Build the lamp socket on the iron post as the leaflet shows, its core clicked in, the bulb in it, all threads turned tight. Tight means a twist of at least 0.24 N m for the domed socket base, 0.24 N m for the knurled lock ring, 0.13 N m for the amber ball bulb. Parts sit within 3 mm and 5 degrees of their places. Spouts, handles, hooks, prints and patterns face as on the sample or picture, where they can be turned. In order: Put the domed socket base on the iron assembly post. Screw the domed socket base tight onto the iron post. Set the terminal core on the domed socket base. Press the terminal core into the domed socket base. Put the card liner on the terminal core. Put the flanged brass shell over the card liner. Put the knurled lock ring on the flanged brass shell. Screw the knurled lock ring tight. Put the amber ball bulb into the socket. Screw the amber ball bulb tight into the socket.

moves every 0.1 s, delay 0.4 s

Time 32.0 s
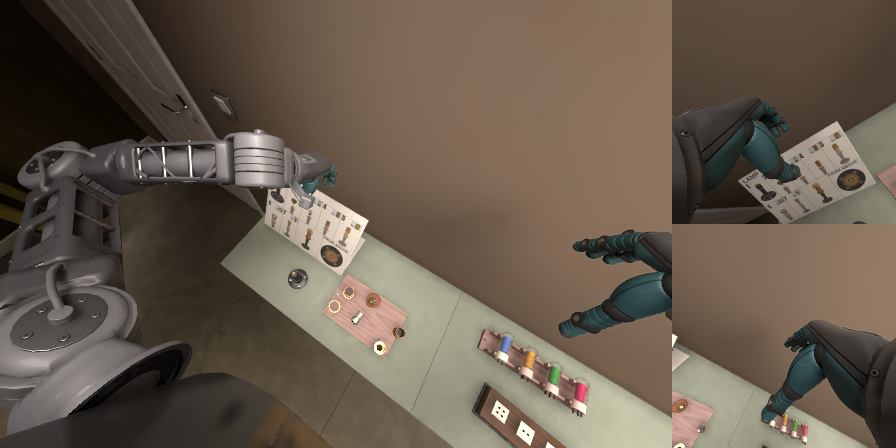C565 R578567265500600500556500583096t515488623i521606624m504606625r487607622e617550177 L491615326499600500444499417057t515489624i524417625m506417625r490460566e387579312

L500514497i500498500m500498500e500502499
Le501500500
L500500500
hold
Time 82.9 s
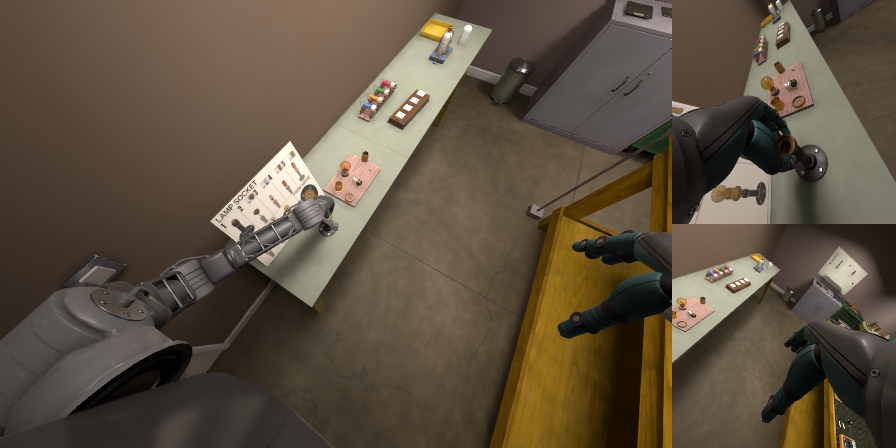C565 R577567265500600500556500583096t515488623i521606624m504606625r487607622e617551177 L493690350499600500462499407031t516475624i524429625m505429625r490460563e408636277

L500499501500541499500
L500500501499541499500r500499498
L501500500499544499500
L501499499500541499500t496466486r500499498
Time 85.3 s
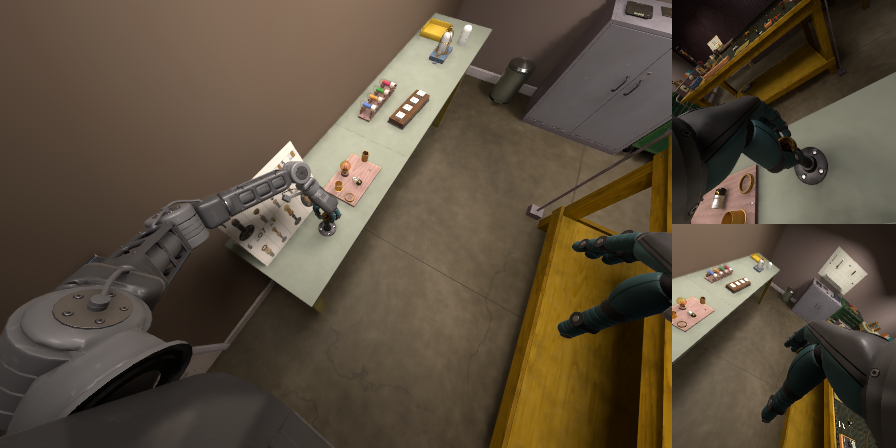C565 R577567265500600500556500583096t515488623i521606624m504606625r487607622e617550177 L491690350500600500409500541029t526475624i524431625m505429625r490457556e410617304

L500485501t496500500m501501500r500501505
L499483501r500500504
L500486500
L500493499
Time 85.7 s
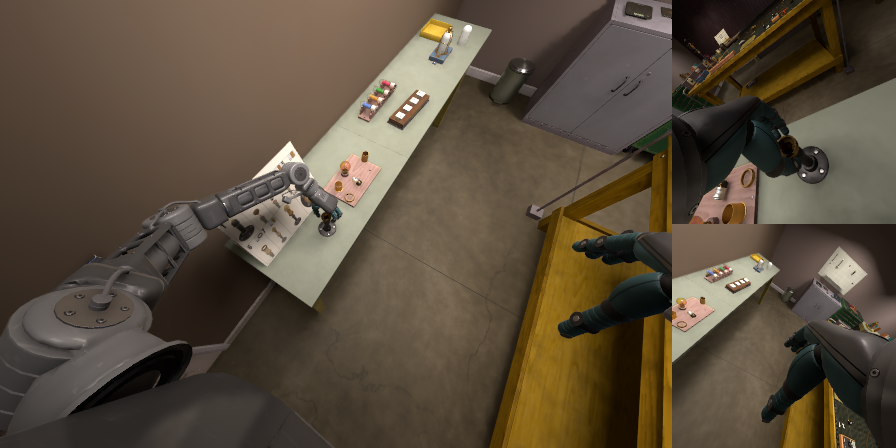C565 R578567265500600500556500583096t515488623i521606624m504606625r487607622e617550177 L491690351500600500406500535046t519483624i523423625m505423625r490459560e409617304

hold
hold
hold
L500500500
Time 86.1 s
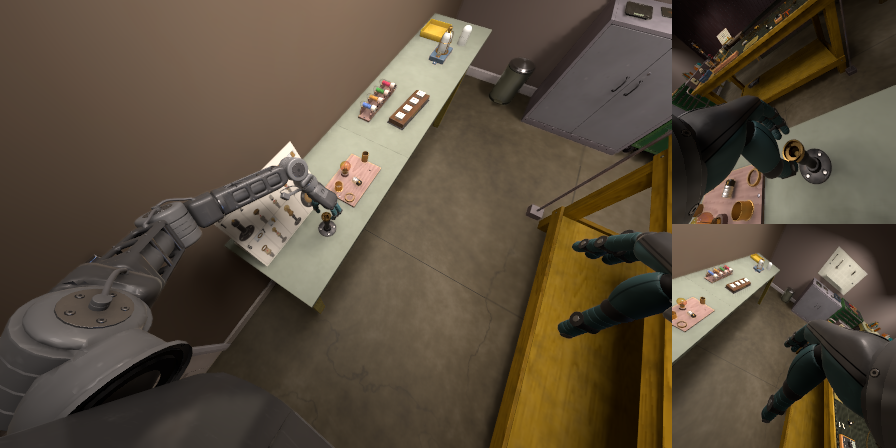C565 R577567265500600500556500583096t515488623i521606624m504606625r487607622e617550177 L491684351500600500406500534045t515484624i524423625m506424625r490460565e406615304

B502500500
B508501500
B519501500
B532501499
B543501499
B552502499
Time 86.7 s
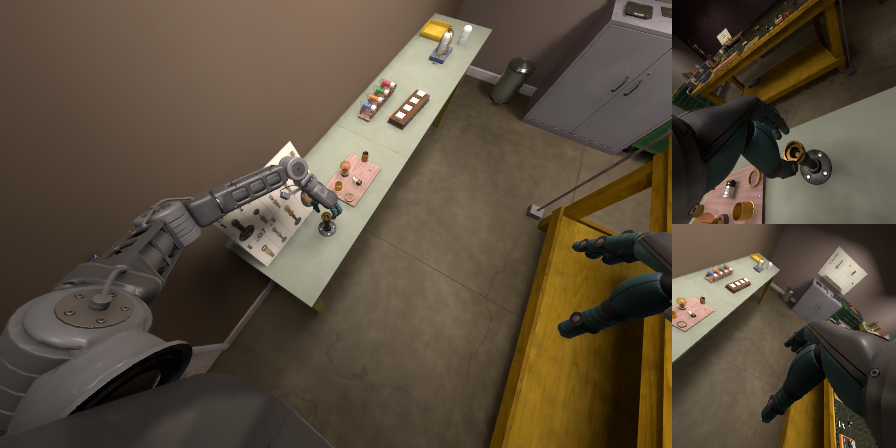C565 R577567265500600500556500583096t515488623i521606624m504606625r487607622e617550177 L491683351500600500406500534045t515484624i524423625m506424625r490460566e406615305

B559502500
B564502499
B567502499
B568502499
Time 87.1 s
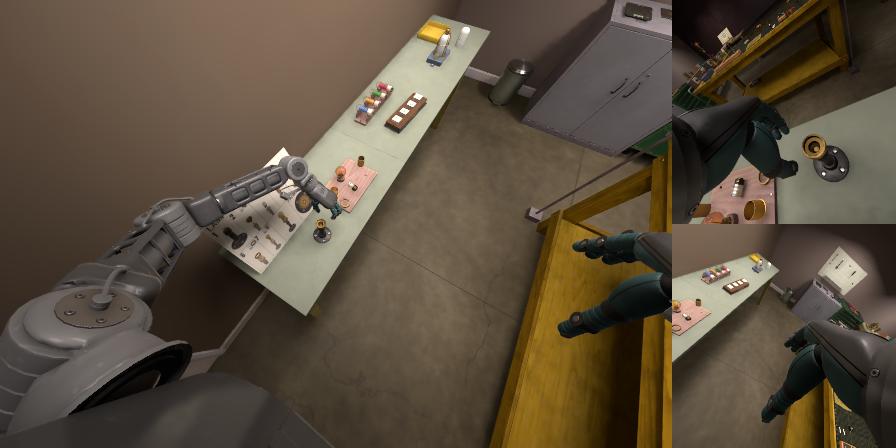C565 R577567265500600500556500583096t515488623i521606624m504606625r487607622e617550177 L491683351500600500406500534045t515484624i524423625m506424625r490460566e406615305

B566502499
B561503499
B555502499
B546501499
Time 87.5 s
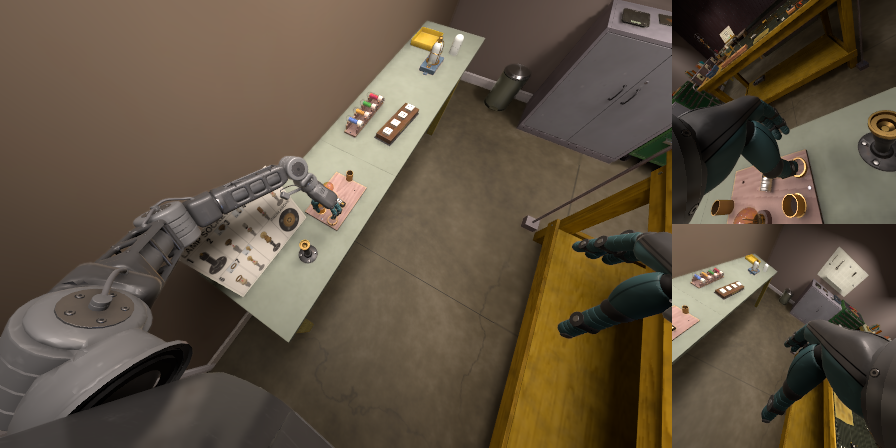C565 R578567265500600500556500583096t515488623i521606624m504606625r487607622e617551177 L491683351500600500406500534045t515484624i524423625m506424625r490460566e406615304

B536501499
B525502500
B513501500
hold
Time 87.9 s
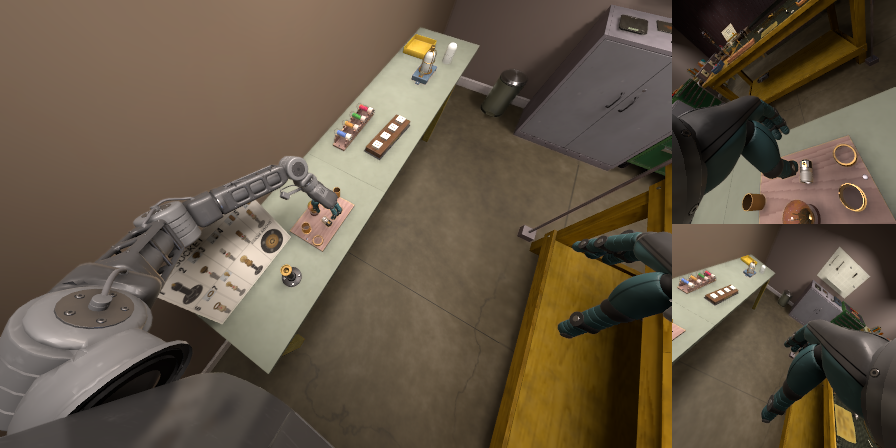C565 R577567265500600501556500583096t515488623i521606624m504606625r487607622e617551177 L491683351500600500406500534045t515484624i524423625m506424625r490460566e406615304

hold
hold
hold
hold
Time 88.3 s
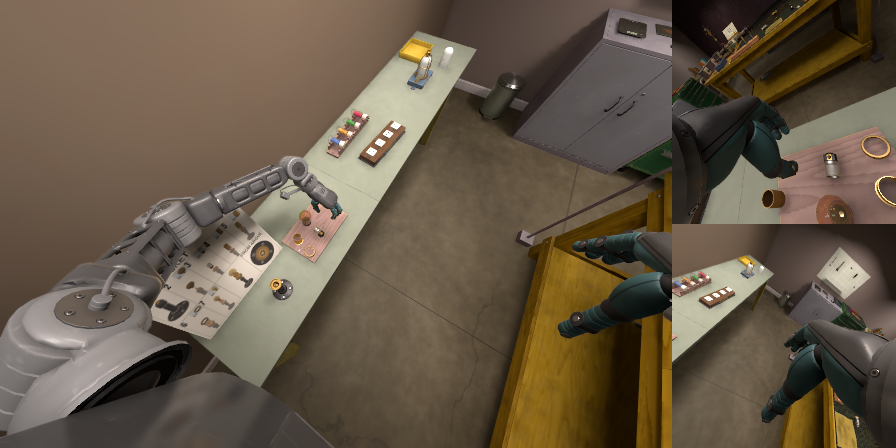C565 R578567265500600501556500583096t515488623i521606624m504606625r487607622e617551177 L491683351500600500406500534045t515484624i524423625m506424625r490460566e406615304

hold
L500500500500499500500
L498503500500494500500
L495506499500486500500
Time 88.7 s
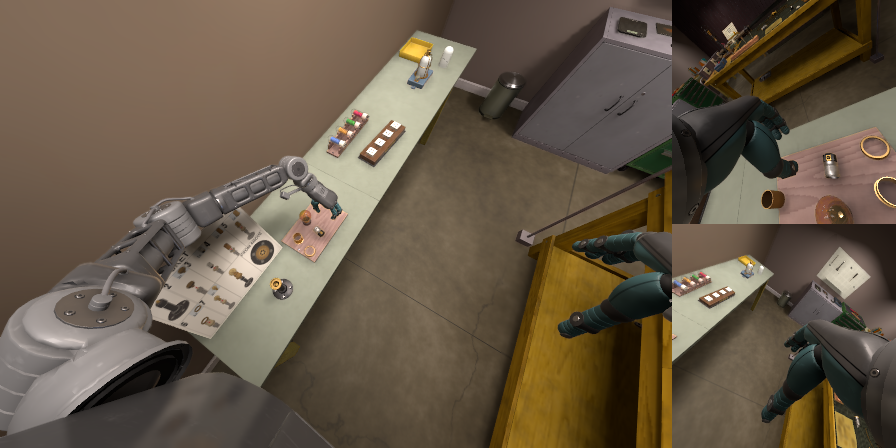C565 R577567265500600500556500583096t515488623i521606624m504606625r487607622e617550177 L491683351500600500406500534045t515484624i524423625m506424625r490460566e406615304

L492510497500477500500
L491513497500470500500
L490515497500466500500
L490516497500465500500
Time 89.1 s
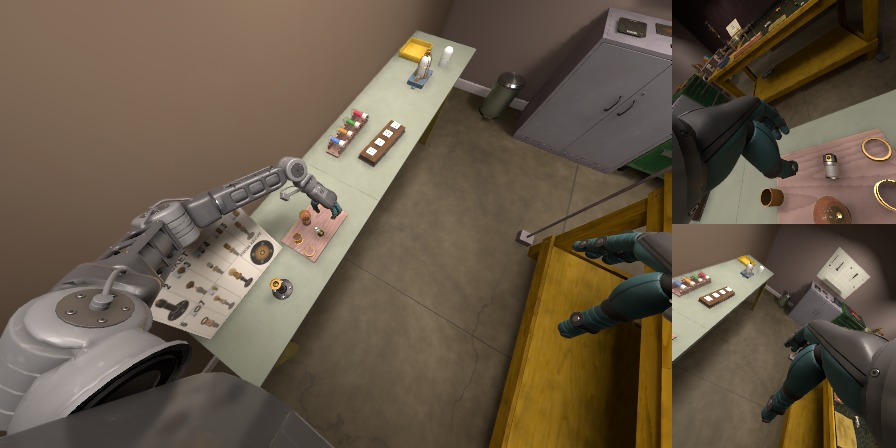C565 R578567265500600500556500583096t515488623i521606624m504606625r487607622e617551177 L491684351500600500404500528045t515484624i524423625m506424625r490460566e405615304

L490516496500465500500
L491516496500465500500
L491517496500465500500
L491518496500467500500
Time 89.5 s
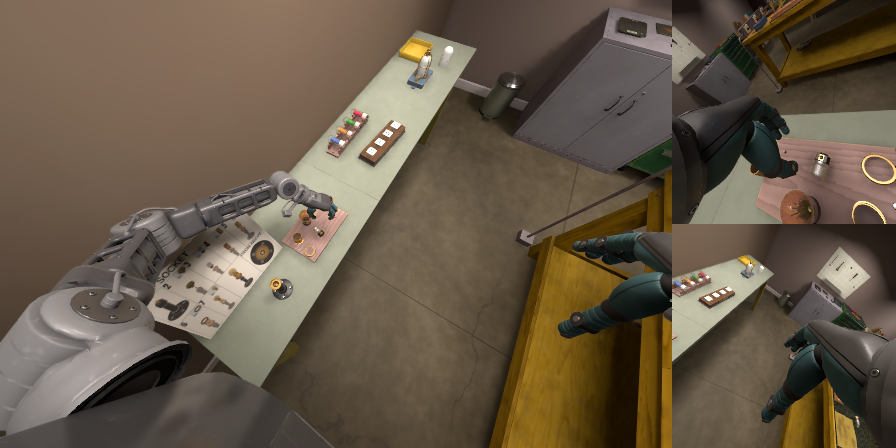C565 R577567265500600500556500583096t515488623i521606624m504606625r487607622e617551177 L487690349500600500402500479045t515484624i524423625m506424625r490460566e394615297

L492518498500477500500
L495516499500487501500
L497510501500494501500
hold
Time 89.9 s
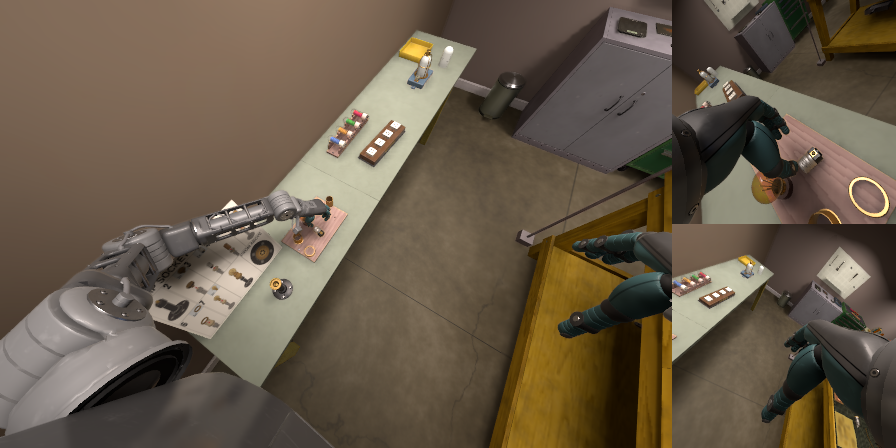C565 R578567265500600500556500583096t515488623i521606624m504606625r487607622e617551177 L484696348500600499420500440045t515484624i524423625m506424625r490460566e391619290

hold
hold
hold
hold
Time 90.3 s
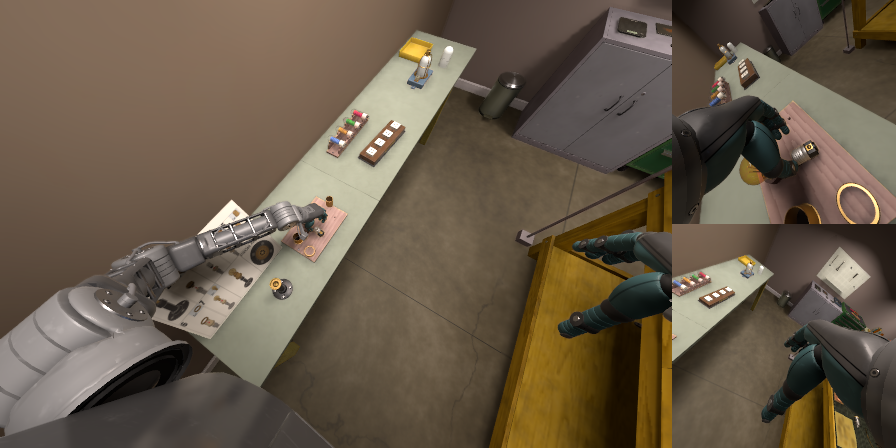C565 R578567265500600500556500583096t515488623i521606624m504606625r487607622e617550177 L482701347500600499432500427045t515484624i524423625m506424625r490460566e393626282

hold
L500500499
hold
hold
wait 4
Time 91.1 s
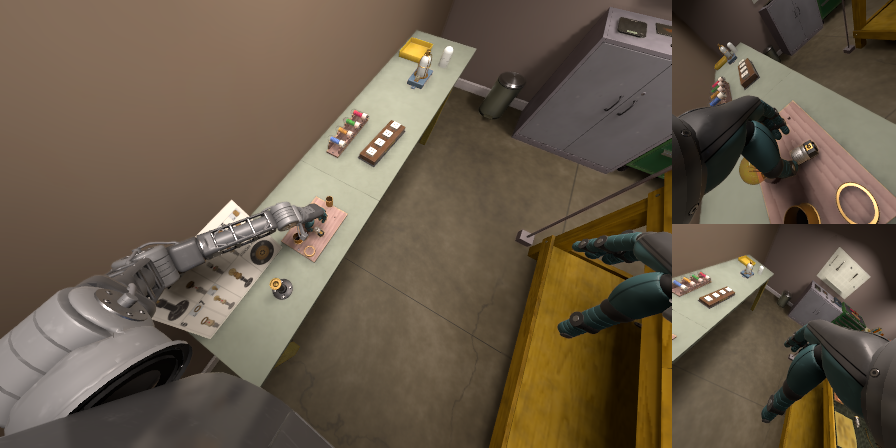C565 R578567265500600500556500583096t515488623i521606624m504606625r487607622e617550177 L482701347500600499432500427045t515484624i524423625m506424625r490460566e393626282

L502506495
L504512491500501500500
L504517490500502500500
L502517494
L501515497
L501513499
L500507500
hold
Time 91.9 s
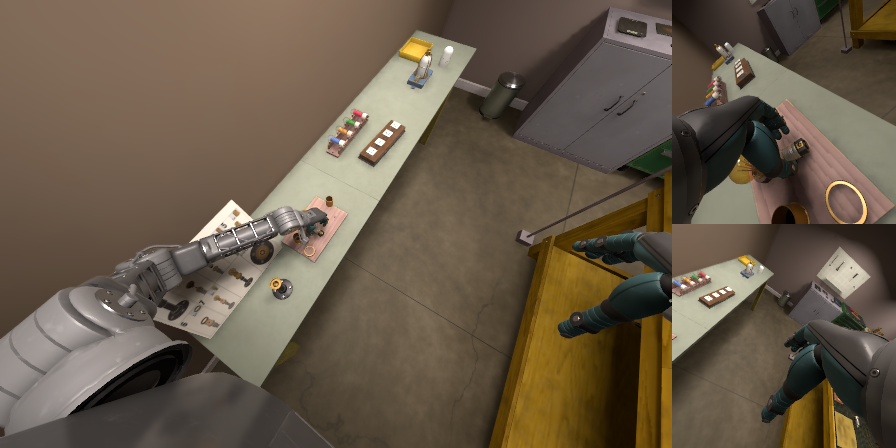C565 R578567265500600500556500583096t515488623i521606624m504606625r487607622e617550177 L483706344500600499431499428045t515484624i524423625m506424625r490460566e395628280

hold
L500500500
Lt500496500i500504500m500505500
hold
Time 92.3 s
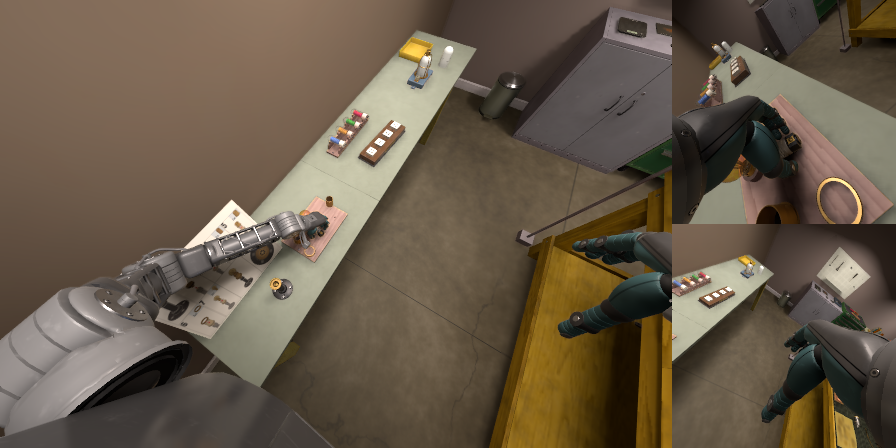C565 R578567265500600500556500583096t515488623i521606624m504606625r487607622e617550177 L483711344500600500431500428045t515484624i524423625m506424625r490460566e397629279

Lt500496500i500504500m500505500
Lt500497500i500504500m500505500
Lt500497500i500504500m500505500
Lt500497500i500504500m500505500
Lt500497500i500504500m500505500
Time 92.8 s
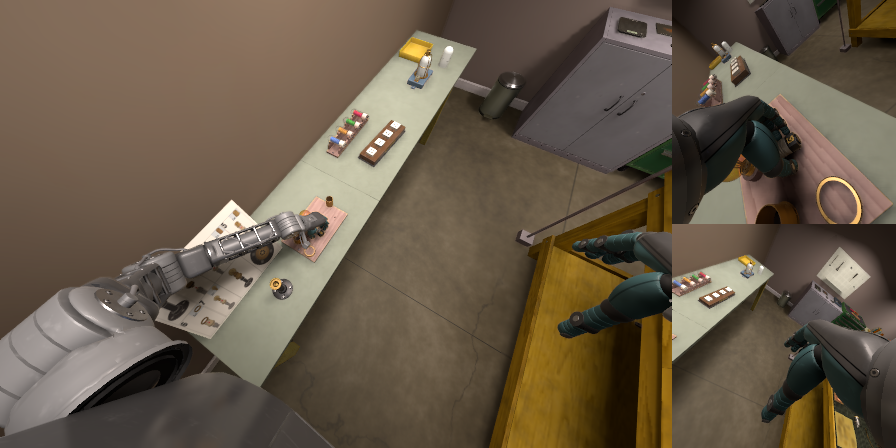C565 R577567265500600500556500583096t515488623i521606624m504606625r487607622e617550177 L483711344500600500431500428038t515480624i524427625m506428625r490460566e397629279

Lt500497500i500504500m500505500
Lt500497500i500504500m500505500
Lt500502500i500504500m500500499
Li500504500m500499499
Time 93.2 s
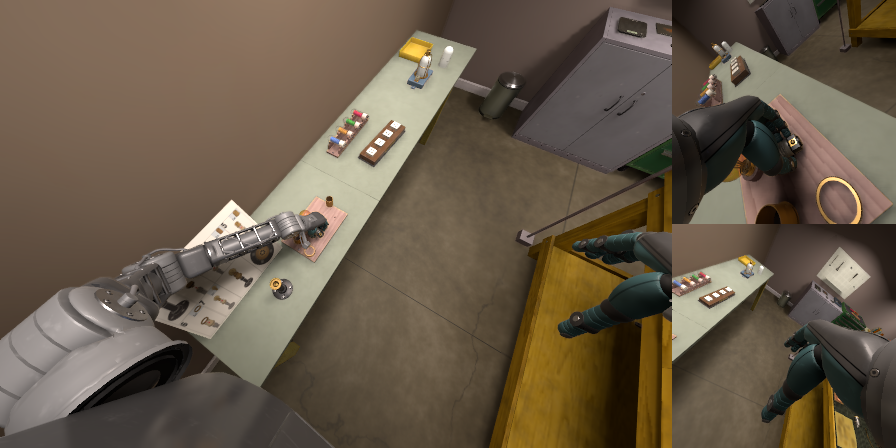C565 R578567265500600500556500583096t515488623i521606624m504606625r487607622e617550177 L483711344500600500431500428030t515477624i524431625m506433625r490460566e397629279

Lt500497500i499500500m500502499
Lt501487498i499502499m500506499r500500499
Lt501481496i499505498m500509497r500500497
L500499500t501481495i499508498m499510497
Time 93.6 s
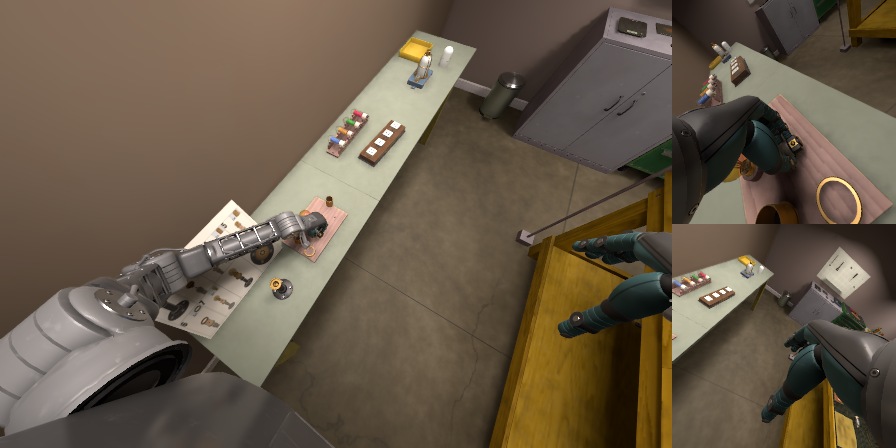C565 R578567265500600500556500583096t515488623i521606624m504606625r487607622e617550177 L483711344500600500431500428026t515477624i524436625m506437626r490460566e397629279

L500491500i499509498m499511496r500500497
L500482501500498500500t501482495r500500497
L500480501500491500500
L501483500500483500500r500500497
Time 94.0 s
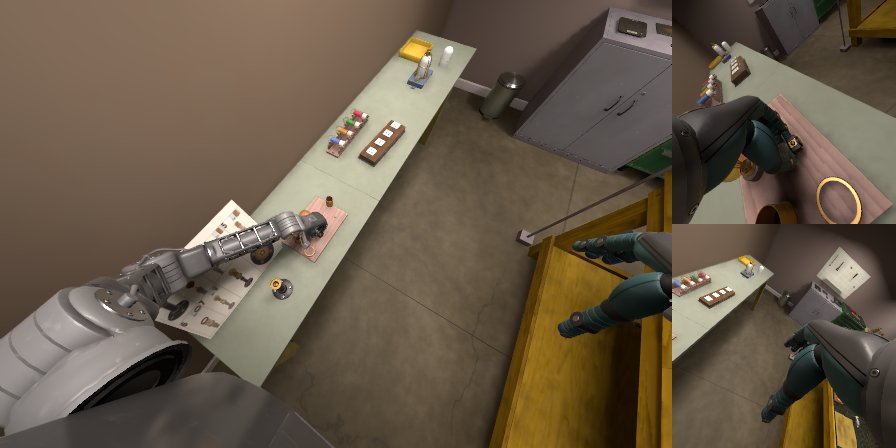C565 R578567265500600500556500583096t515488623i521606624m504606625r487607622e617550177 L483711344500600500431500428023t516475624i523436625m507438625r490460564e397629279

L502490499500475500500
L502495500500471501500r500499497
L502499500500470501500
L502501500500470501500
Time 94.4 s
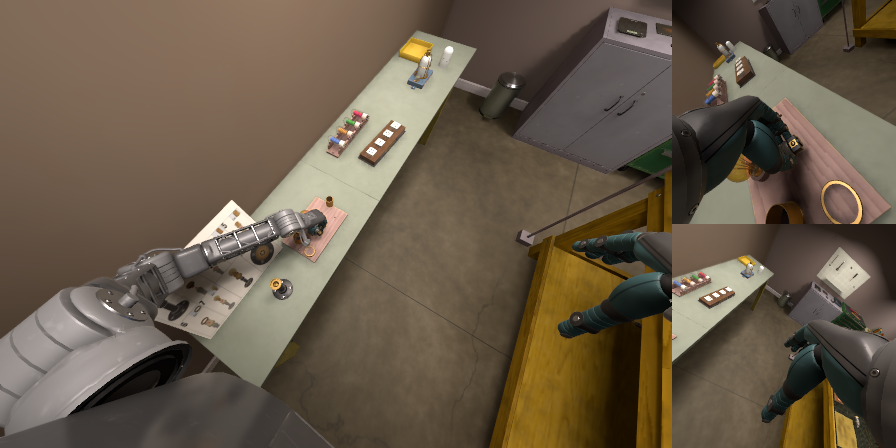C565 R577567265500600501556500583096t515488623i521606624m504606625r487607622e617551177 L483705344500600500434500424022t516475624i523437625m506438625r490460561e395629278

L502502499500469501500r500499499
L503502499500469500500
L504502500500470500500
L504503500500470501500r500499499e533507497
